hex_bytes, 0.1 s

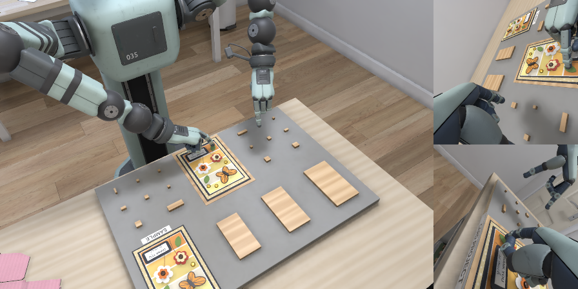R -95 685 620, 13 99 3, 97 -13 18, 0, tips 27 66 79, 24 93 102, 5 34 54, -8 31 49. L 78 605 683, 0 100 0, -1 0 100, 59, tips 13 10 103, 12 -87 105, 6 -36 62, -8 -34 55. Base. Camera 1516, -4 73 68, 100 5 0

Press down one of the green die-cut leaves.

8037EE82D800800800FFF800800800800800800800800800800800800800800800800800800434800800800800800800800800800800800800800800800
